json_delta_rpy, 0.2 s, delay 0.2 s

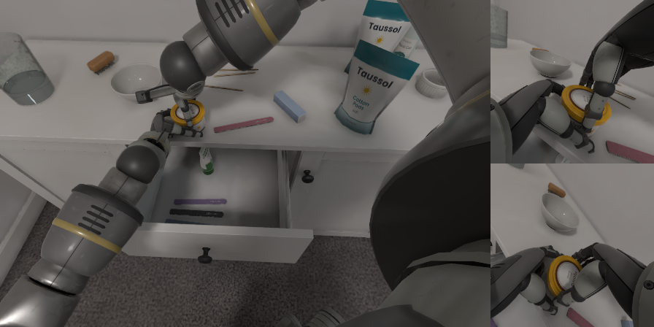R 719 -191 263, 0 1 -100, 95 -33 -1, 76, tips 14 -2 105, 19 88 105, 3 86 105, -11 81 102, -23 82 89. L 723 -184 226, 11 -85 -52, -99 -11 -4, 81, tips 13 11 103, 19 -89 105, 5 -89 105, -8 -34 53, -18 -33 47. Camera 293 -43 672, 45 -34 -82, -60 -80 0

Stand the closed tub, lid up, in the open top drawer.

{"right": {"position": {"x": 0.0, "y": 0.1, "z": 0.5}, "grip": 0.76, "thumb": {"thumb_x": -1.1, "thumb_y": 0.2, "thumb_z": -0.1}}, "left": {"position": {"x": -1.2, "y": 10.0, "z": 4.9}, "rotation": {"roll": 0.7, "pitch": -0.5, "yaw": 0.0}, "little": {"little_x": 0.1, "little_y": 0.0, "little_z": 1.1}}}
